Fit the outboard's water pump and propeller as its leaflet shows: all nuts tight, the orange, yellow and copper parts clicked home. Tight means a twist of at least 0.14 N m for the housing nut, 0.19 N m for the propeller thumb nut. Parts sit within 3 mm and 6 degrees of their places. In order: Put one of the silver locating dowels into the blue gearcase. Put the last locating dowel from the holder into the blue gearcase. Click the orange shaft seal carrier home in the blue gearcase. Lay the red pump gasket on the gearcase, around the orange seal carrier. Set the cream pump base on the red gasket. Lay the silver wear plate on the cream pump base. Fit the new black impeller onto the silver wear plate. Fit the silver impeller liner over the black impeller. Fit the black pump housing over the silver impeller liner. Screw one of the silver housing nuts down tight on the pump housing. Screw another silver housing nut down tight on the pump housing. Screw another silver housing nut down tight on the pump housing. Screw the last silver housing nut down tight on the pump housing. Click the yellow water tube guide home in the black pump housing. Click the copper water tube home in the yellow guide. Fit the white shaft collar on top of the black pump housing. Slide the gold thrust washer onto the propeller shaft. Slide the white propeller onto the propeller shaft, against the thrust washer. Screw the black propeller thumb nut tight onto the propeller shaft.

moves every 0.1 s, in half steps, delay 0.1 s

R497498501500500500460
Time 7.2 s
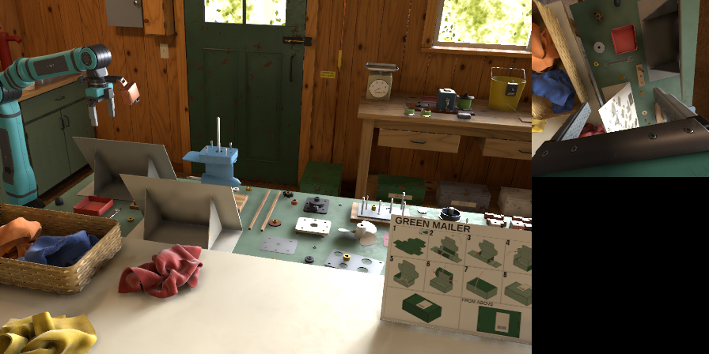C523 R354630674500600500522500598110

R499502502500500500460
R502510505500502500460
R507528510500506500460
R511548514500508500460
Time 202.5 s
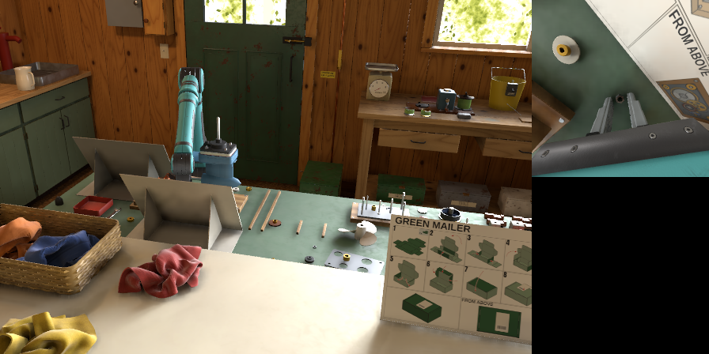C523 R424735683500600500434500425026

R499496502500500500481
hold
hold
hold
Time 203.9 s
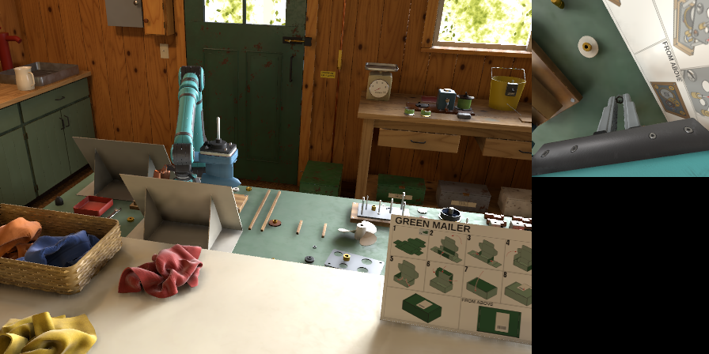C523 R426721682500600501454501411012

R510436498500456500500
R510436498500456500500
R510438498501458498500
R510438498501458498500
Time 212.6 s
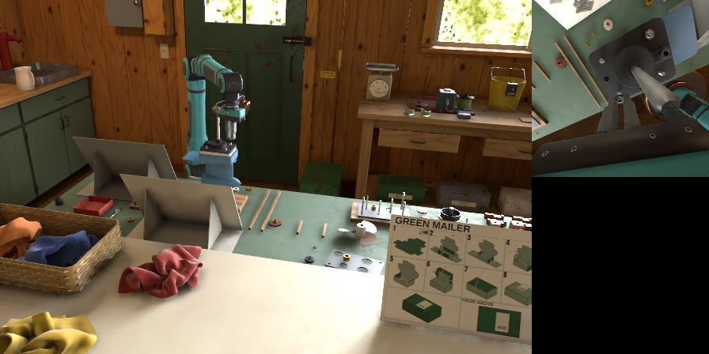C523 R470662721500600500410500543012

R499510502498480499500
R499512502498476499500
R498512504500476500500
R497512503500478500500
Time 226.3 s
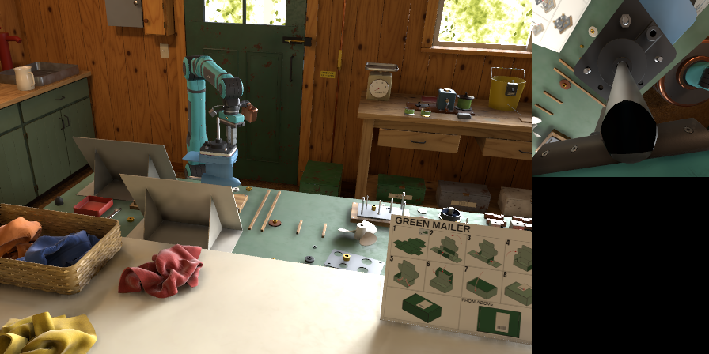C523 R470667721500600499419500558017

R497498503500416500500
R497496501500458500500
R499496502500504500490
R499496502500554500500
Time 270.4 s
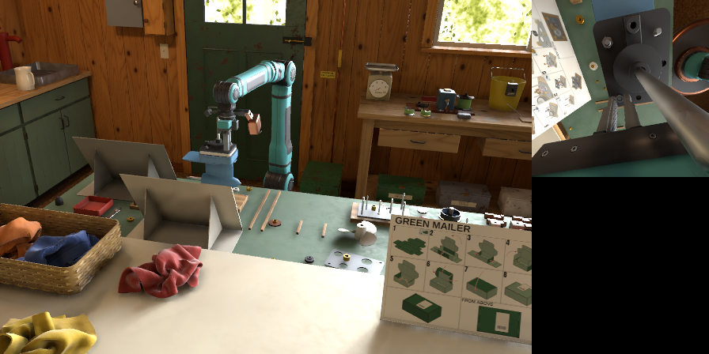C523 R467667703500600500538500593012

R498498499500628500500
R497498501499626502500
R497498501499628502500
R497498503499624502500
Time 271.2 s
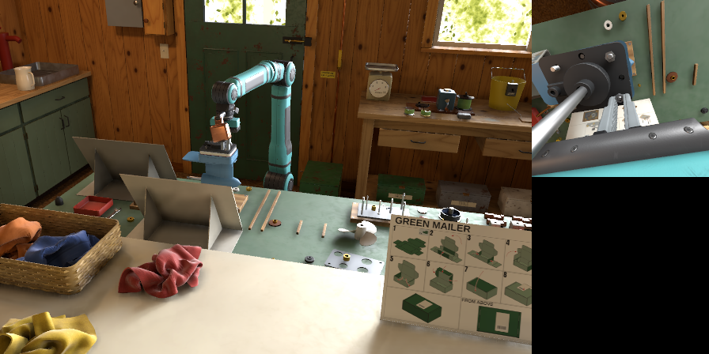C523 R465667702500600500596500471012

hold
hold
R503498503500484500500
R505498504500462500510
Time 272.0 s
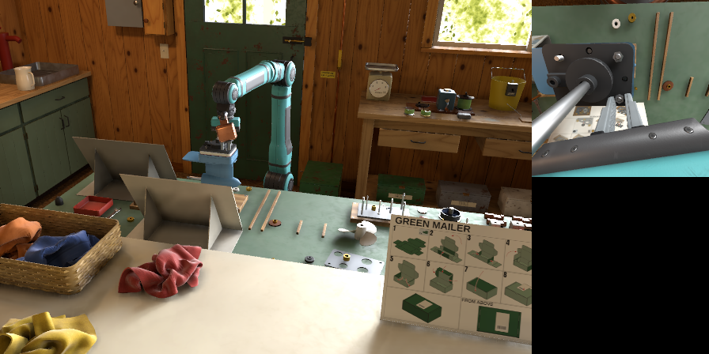C523 R466667702500600500598500518017

R505498504500372500500
R505498504500372500500
R504496506500372500500
R502496505500376500500
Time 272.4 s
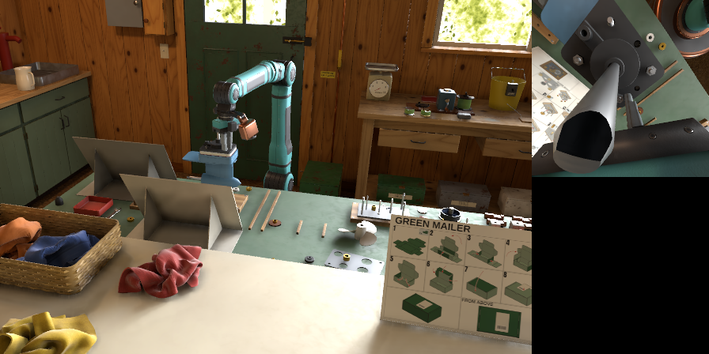C523 R467667703500600500552500585017

R502498505500396500500
R500498504500424500500
R501498503500472500500
R502498501502518501490
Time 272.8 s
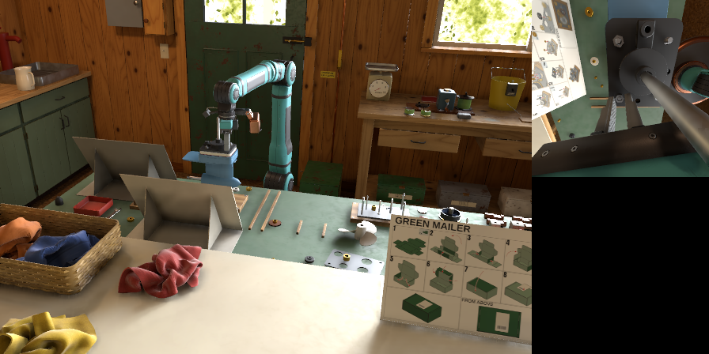C523 R467667704500600499493501600017

R501498498502568501500
R501498498500604500500
R499498497498624499500
R498498499498628499500
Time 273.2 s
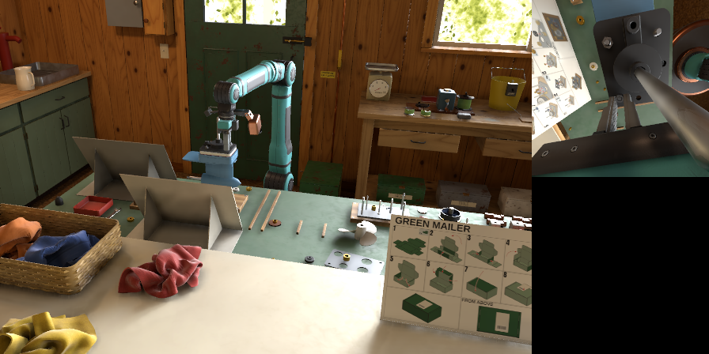C523 R467667703500600500538500593013

R498498499500628500500
R497498501500628500500
R497498501500628500500
R497498503500624500500
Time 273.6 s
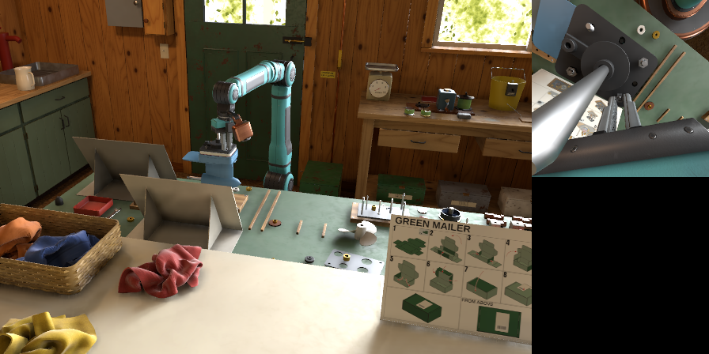C523 R466667702500600500594500533013

R498498504500604500500
R498498504500574500500
R501498503499528502500
R503498503500482500510
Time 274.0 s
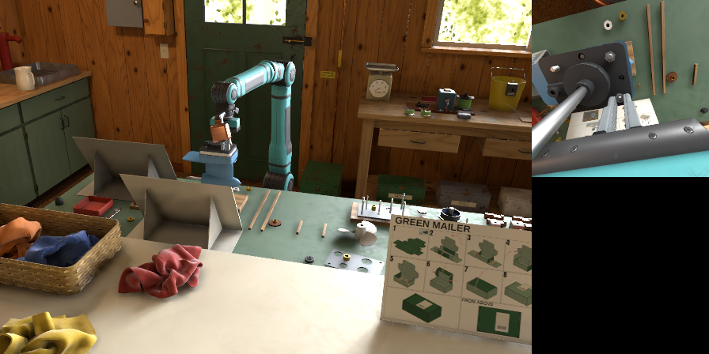C523 R465667702500600500596500473013

R505498502500432500504
R505498502500396500500
R505498502500378500500
R505498504500372500500
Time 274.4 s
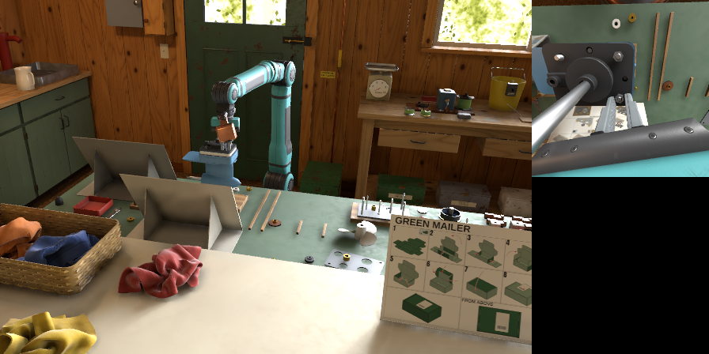C523 R466667702500600500598500519017

R505498504500372500500
R505498504500372500500
R504498506500374500500
R504498506500376500500
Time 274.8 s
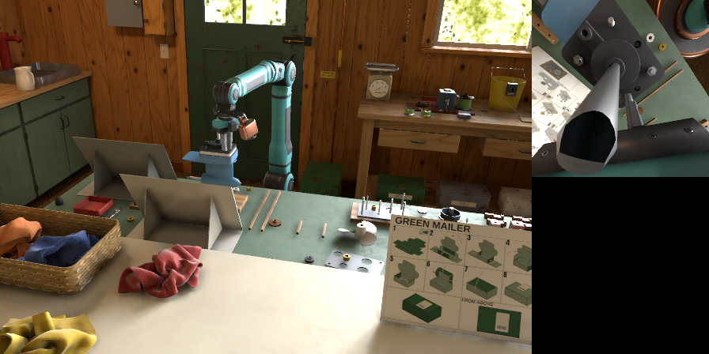C523 R467667703500600500552500585017

R502496505500396500500
R502496505500424500500
R501498503500472500500
R502498501500518500490
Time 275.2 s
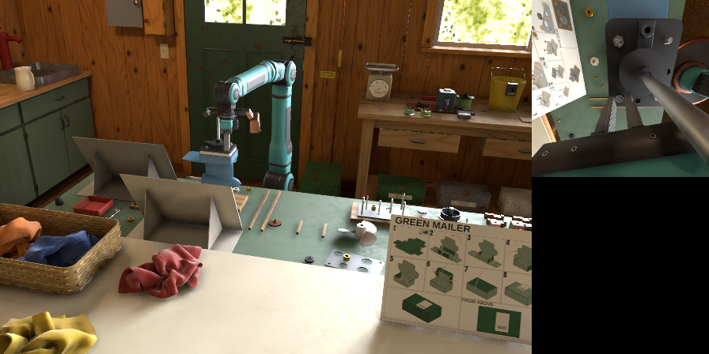C523 R467667704500600500493500600017

R501498498500568500500
R499498497500604500500
R499498497500624500500
R498498499500628500500
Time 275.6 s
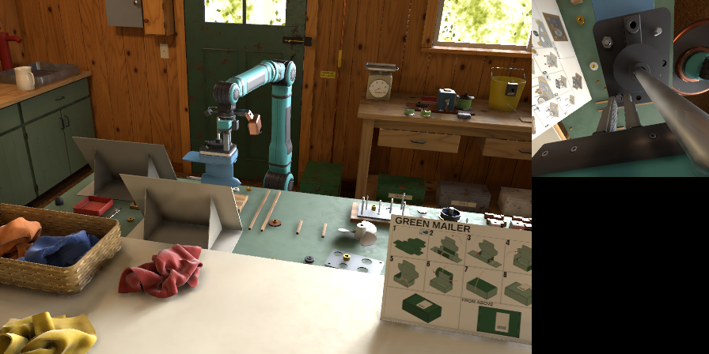C523 R467667703500600500538500592014

R498498499500628500500
R497498501500626500500
R497498501500628500500
R497498503500624500500
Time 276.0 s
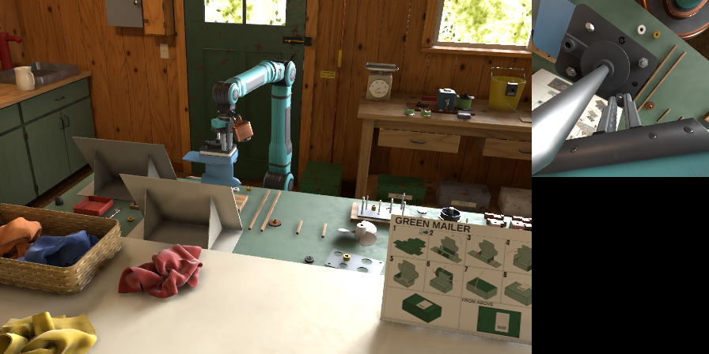C523 R466667702500600500594500534014

R498498504500604500500
R498498504500574500500
R500498504500528500500
R503498503500482500510
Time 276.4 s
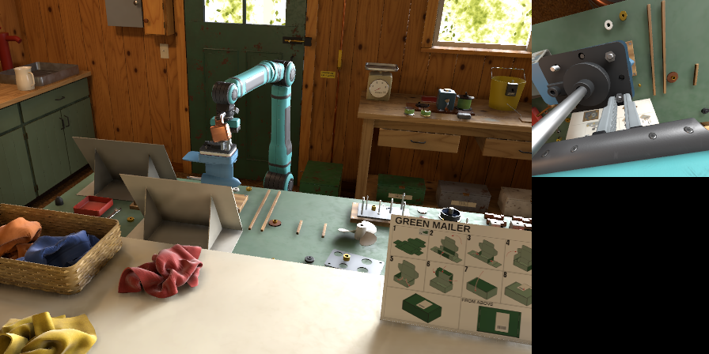C523 R465667702500600500596500473014

R505498504500432500503
R507498503500396500500
R507498503500378500500
R505498502500372500500
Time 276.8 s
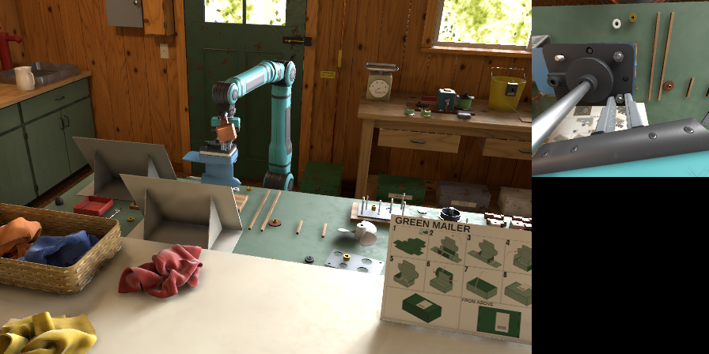C523 R466667702500600500598500518017

R505498504500372500500
R505498504501372498500
R504498506501372498500
R502498505500376500500
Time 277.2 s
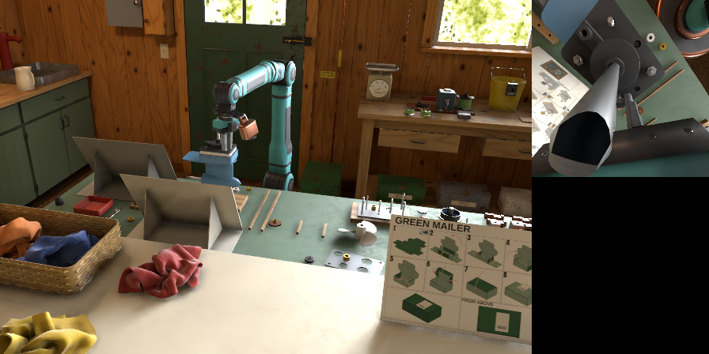C523 R467667703500600500552500585017

R502496505500396500500
R502496505500424500500
R501498503502472501500
R499498502502518501490
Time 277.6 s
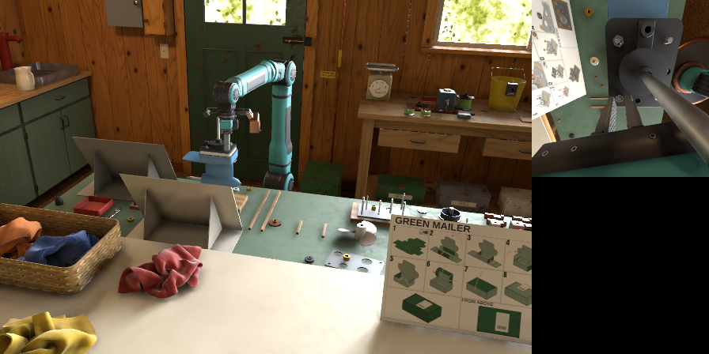C523 R467667704500600500492500600017

R501498498500570500500
R501498498500604500500
R499498497500622500500
R498498499500628500500
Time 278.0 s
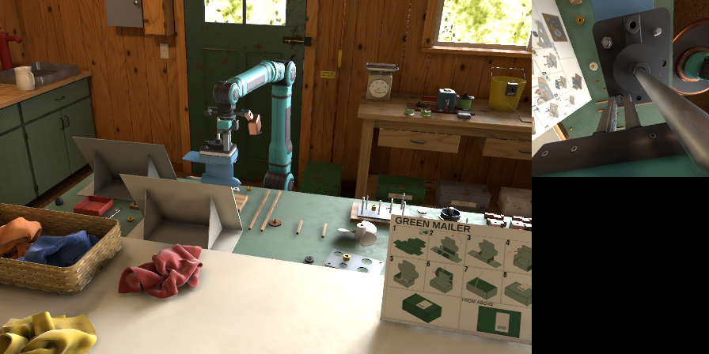C523 R467667703500600500538500592013

R498498499498628499500
R497498501499628502500
R497498501499626502500
R497498503500624500500
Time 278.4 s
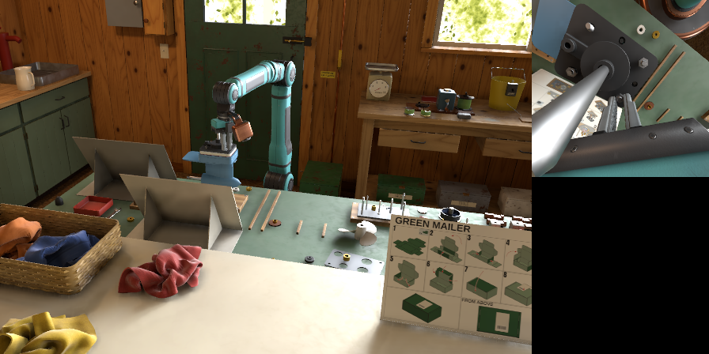C523 R466667702500600500594500534013

R498498504500604500500
R498498504500578500500
R501498503500544500500
hold
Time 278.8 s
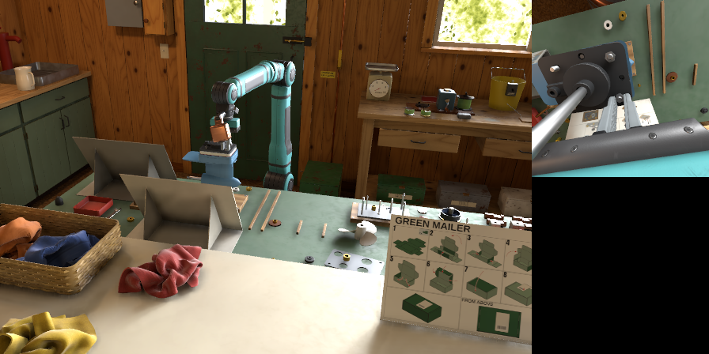C523 R465667702500600500596499472013

hold
R503498503
hold
R503498503500498500500
R503498503502484501500
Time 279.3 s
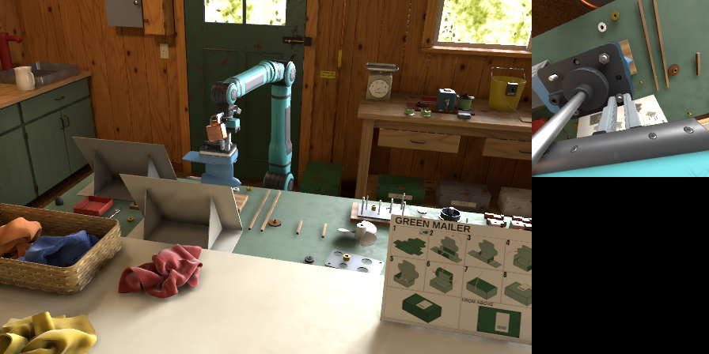C523 R465667702501600499595499468013

R504498502502462501510
R505498502499426502504
R507498503499396502500
R506498505500378500500
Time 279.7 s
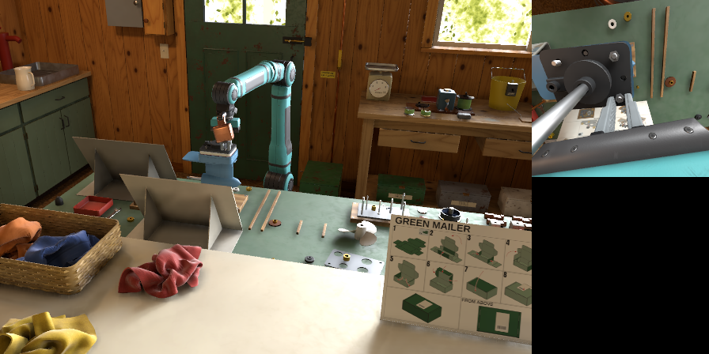C523 R466667702500600500600500509017

R505498502500374500500
R503498503500372500500
R505496504500372500500
R504496506500372500500
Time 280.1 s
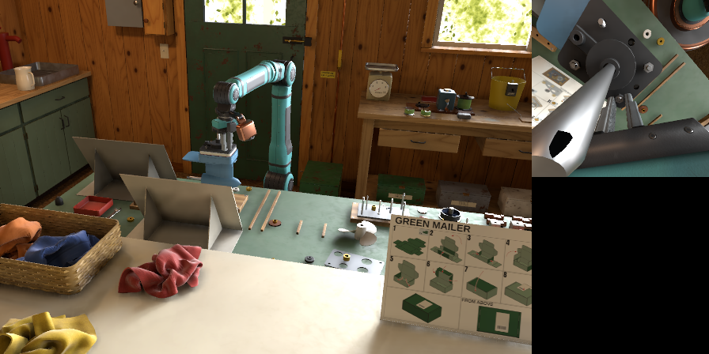C523 R467667703500600500561500580017

R504498506500376500500
R502498505500396500500
R500498504502424501500
R499498502502472501500
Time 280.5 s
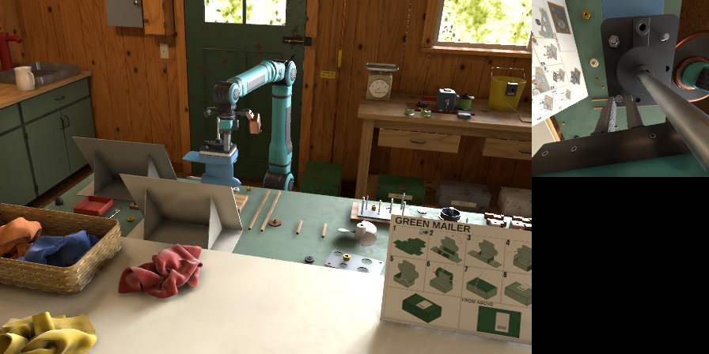C523 R467667704500600499496501600017

R500498500500518500490
R501498498500570500500
R501498498500604500500
R501498498500622500500
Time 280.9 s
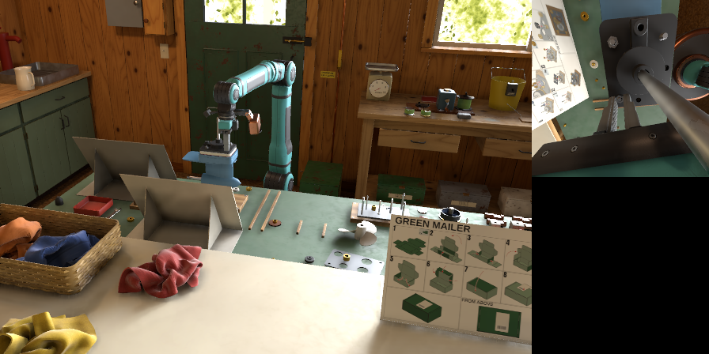C523 R467667703500600500528500596012

R499498497498628499500
R498498499498628499500
R498498499498628499500
R497498501500628500500
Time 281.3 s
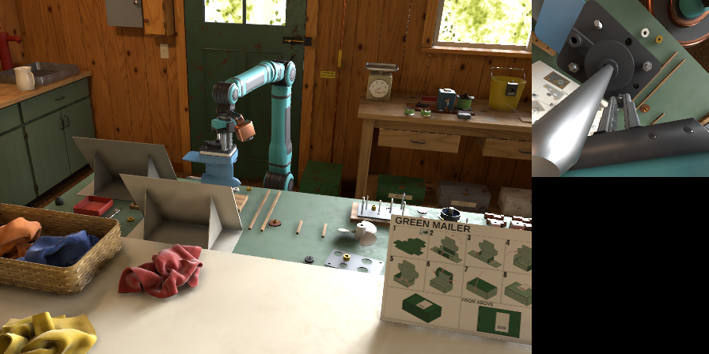C523 R466668702500600500590500543012

R497498501500624500500
R497498501500604500500
R499498502499574502500
R501498503499528502500
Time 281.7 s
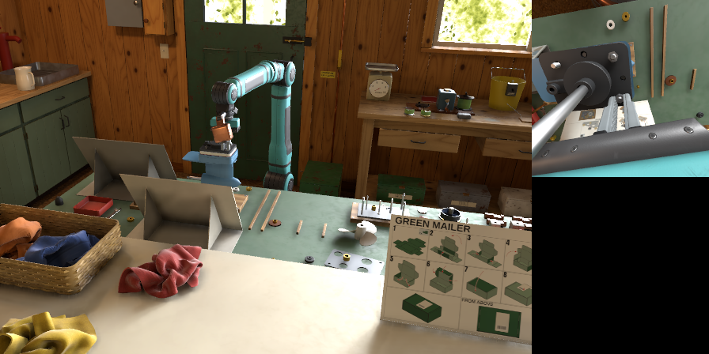C523 R465668702501600500597499476012

R504498502499482502510
R504498502500432500505
R505498502500396500500
R505498502500378500500
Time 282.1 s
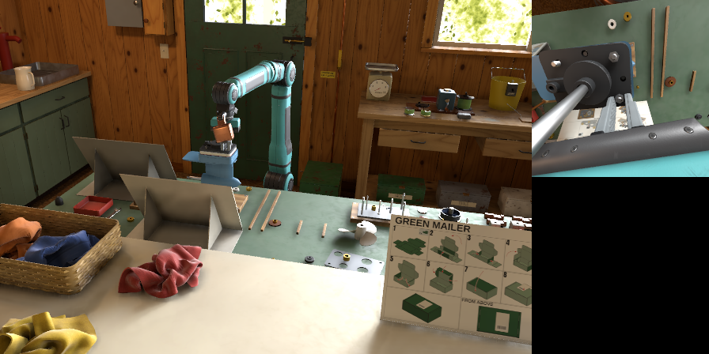C523 R466668702500600500600500508017

R507498503500372500500
R505496504500372500500
R504496506500372500500
R504498506500372500500
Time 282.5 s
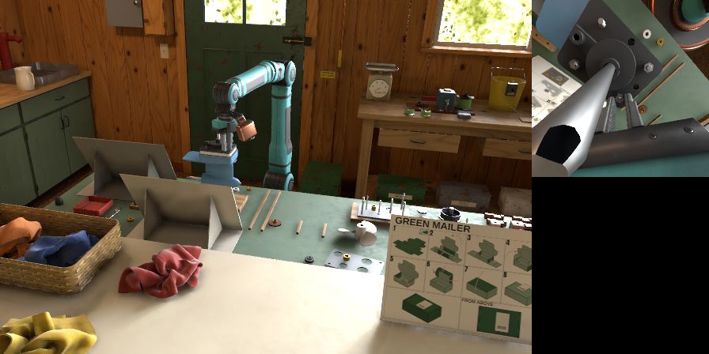C523 R467667703500600500561500579017

R504498506500376500500
R502498505500396500500
R500498504500426500500
R499498502500472500500
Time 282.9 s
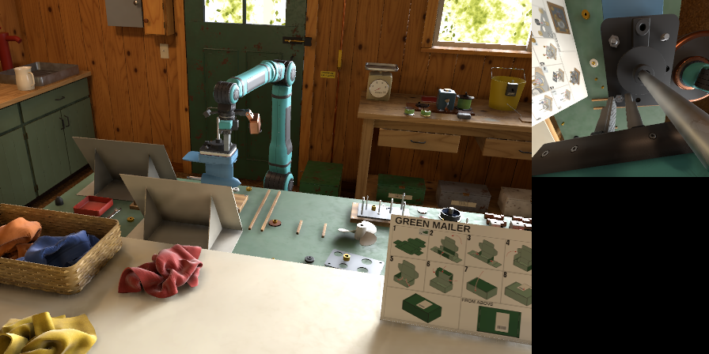C523 R467668704500600500496500600017

R500498500500518500490
R501498498500568500500
R501498498500604500500
R501498498500622500500
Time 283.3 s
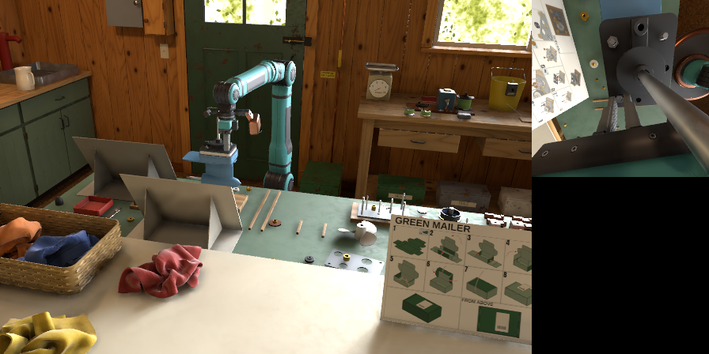C523 R467668703500600500528500596013

R499498497500628500500
R498498499500628500500
R498498499500628500500
R497498501498628499500
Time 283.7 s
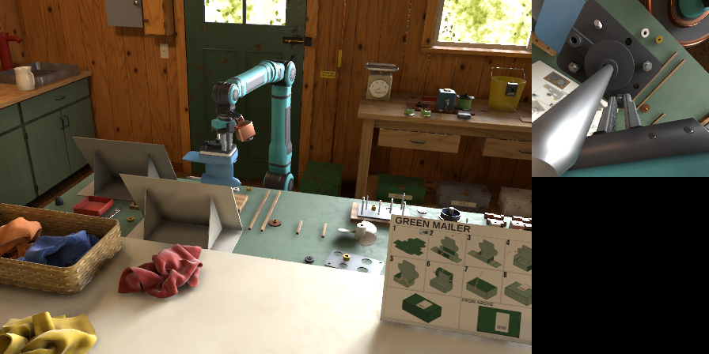C523 R466668702500600500590500543013

R497498501500624500500
R497498501500604500500
R499498502500574500500
R501498503499528502500
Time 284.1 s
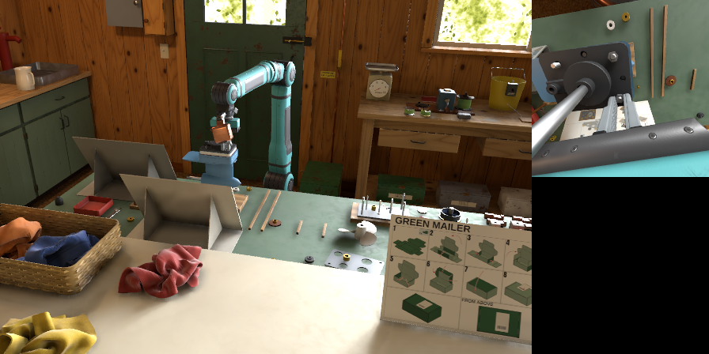C523 R465668702501600500597499476013

R504498502499482502510
R505498502499432502504
R505498502500396500500
R505496502500378500500
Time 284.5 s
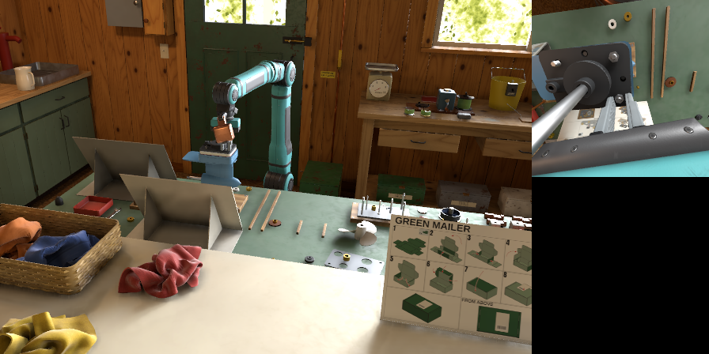C523 R466668702500600500600500509017

R505496502500374500500
R505498504500372500500
R504498506500372500500
R502498505500372500500
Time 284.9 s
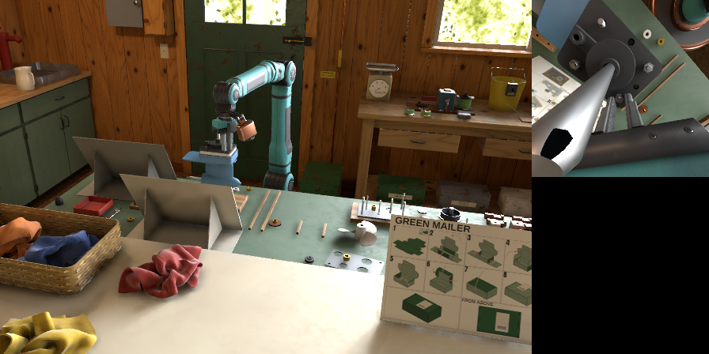C523 R467668703500600500561500580017

R502498505500376500500
R502498505500396500500
R502498505502424501500
R501498503502472501500
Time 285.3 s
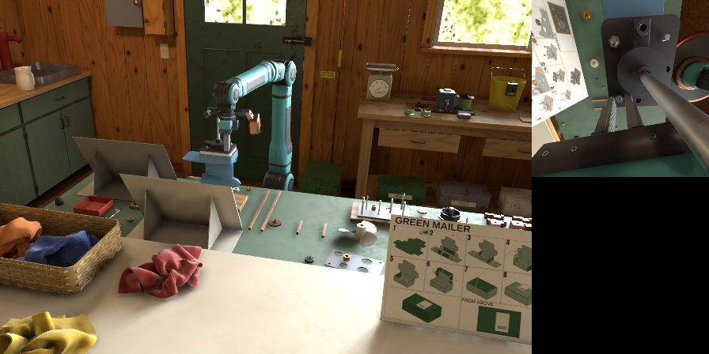C523 R467668704500600499496501600017

R500498500501518498490
R501498498501570498500
R501498498500604500500
R499498497500624500500
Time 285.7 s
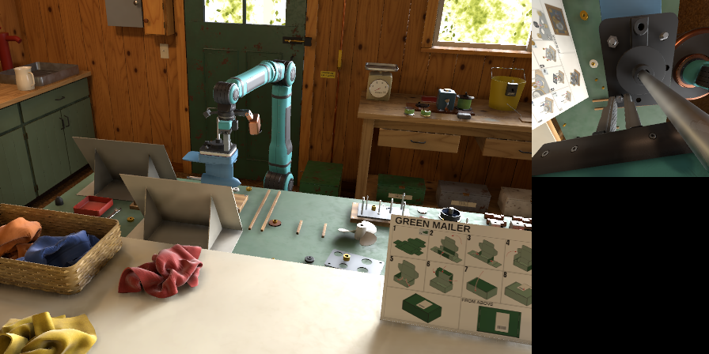C523 R467668703500600500528500596014

R499498497500628500500
R498498499500628500500
R497498501500626500500
R497498501500626500500
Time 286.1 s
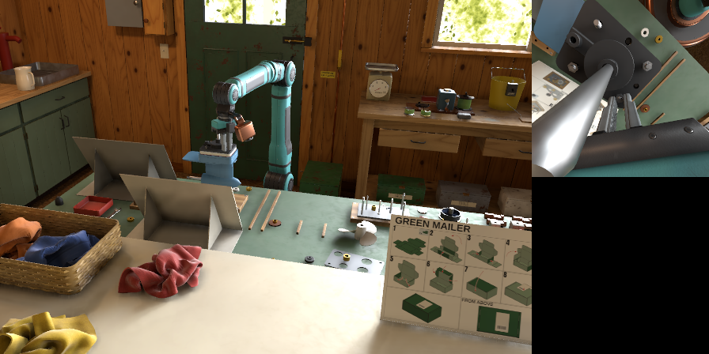C523 R466668702500600500590500543014

R497498503500624500500
R497498503500604500500
R498498504500578500500
R501498503500544500500
